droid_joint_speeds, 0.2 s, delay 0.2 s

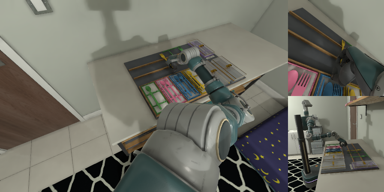R joints -38 44 56 94 51 -58 5, 285 -669 57, 4 -6 -100, 79 -60 7, 6, tips 17 32 106, 18 62 108, 6 43 74, -10 41 66, -21 39 59. Torso joints 695. Base. Head -56 55. Camera 91 -66 611, 32 -47 -82, -83 -56 0

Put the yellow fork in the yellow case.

[0.39, 0.13, -0.29, -0.18, -0.62, -0.30, 0.85, 0.94, 0.000, 0.000, 0.000, 0.000, 0.000, 0.000, 0.000, 0.000, 0.000, 0.000, 0.000, 0.000, 0.000, 0.000, 0.000, 0.000, 0.000, 0.000, 0.00, 0.00, 0.00]
